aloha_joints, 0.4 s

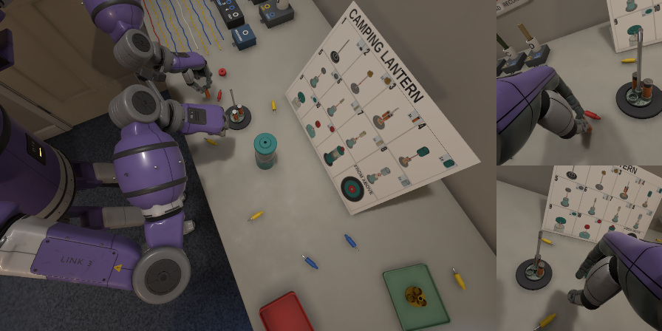R joints 70 36 -59 131 26 -104 90, 446 -71 134, 7 20 -98, 95 -31 0, 10, tips 15 29 124, 15 65 125, 6 43 75, -10 40 66. L joints 118 39 -124 126 33 -72 131, 459 102 71, 8 -19 -98, -94 -35 -1, 1, tips 15 -36 124, 16 -60 125, 7 -45 63, -10 -42 56. Torso joints 467. Base. Camera 457 -393 681, 5 32 -94, 93 -37 -8
[2.054, 0.676, -2.170, 2.205, 0.581, -1.260, 2.279, 0.01, 0.015, -0.036, 0.124, 0.016, -0.060, 0.125, 0.007, -0.045, 0.063, -0.010, -0.042, 0.056, 1.225, 0.622, -1.033, 2.290, 0.461, -1.824, 1.578, 0.11, 0.015, 0.029, 0.124, 0.015, 0.065, 0.125, 0.006, 0.043, 0.075, -0.010, 0.040, 0.066, 0.467, 0.000, 0.000, 0.000]

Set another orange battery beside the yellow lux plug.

[2.030, 0.696, -2.190, 2.215, 0.538, -1.264, 2.299, 0.00, 0.016, -0.050, 0.119, 0.017, -0.048, 0.121, 0.007, -0.045, 0.063, -0.010, -0.042, 0.056, 1.249, 0.438, -1.112, 1.978, 0.361, -1.683, 1.530, 0.11, 0.015, 0.029, 0.124, 0.015, 0.066, 0.125, 0.006, 0.043, 0.075, -0.010, 0.039, 0.066, 0.467, 0.000, 0.000, 0.000]
